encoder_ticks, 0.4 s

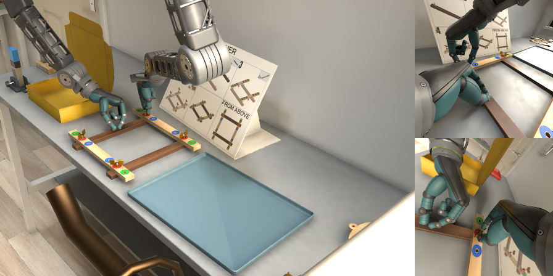R joints 10 23 -87 96 12 -37 1, 130 84 853, -1 0 -100, 11 99 0, 7, tips 15 31 124, 16 62 125, 6 44 75, -10 40 66. L joints -51 22 -28 89 -26 16 61, 16 66 824, -12 -62 -78, -98 19 0, 0, tips 20 -37 123, 17 -53 122, 7 -44 73, -10 -41 65. Torso joints 688. Base. Camera -457 -1268 1599, 45 74 -51, 85 -52 0
2162,2312,1054,3139,2180,1632,2056,7,15,31,124,16,62,125,6,44,75,-10,40,66,1468,2298,1727,3059,1749,2226,2744,0,20,-37,123,17,-53,122,7,-44,73,-10,-41,65,688,0,0,2048

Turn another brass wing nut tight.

1925,2272,1243,3148,1834,1594,2324,7,15,31,124,16,62,125,6,44,75,-10,40,67,1474,2286,1730,3040,1746,2226,2736,6,15,-32,124,15,-62,125,7,-44,73,-10,-41,64,687,0,0,2048
